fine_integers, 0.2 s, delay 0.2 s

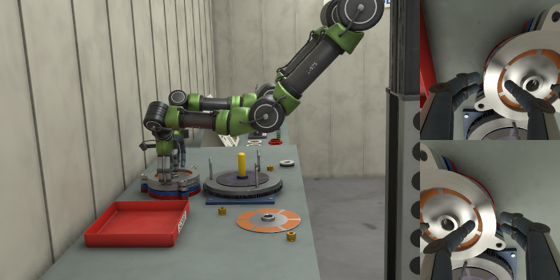R 679 -79 72, 0 4 -100, 0 -100 -4, 43, tips 0 -35 146, 12 26 147, -12 26 147. L 681 83 72, 0 -4 -100, 0 -100 4, 43, tips 0 34 146, 12 -26 146, -12 -26 146. Base. Camera 301 1611 519, 15 -97 -20, -99 -14 -6
67894,-7893,7240,-31039,74,-44,4344,0,-3478,14582,1152,2583,14676,-1151,2569,14695,68072,8261,7210,31048,-15,23,4314,0,3437,14650,1152,-2578,14606,-1151,-2594,14641,0,0,0

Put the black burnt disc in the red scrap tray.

67825,-12081,10071,-31060,84,-47,3670,0,-2778,14582,1152,2677,14669,-1151,2662,14687,67940,8208,10143,31064,-23,40,3673,0,2738,14552,1151,-2592,14600,-1152,-2611,14635,9,-2,-1
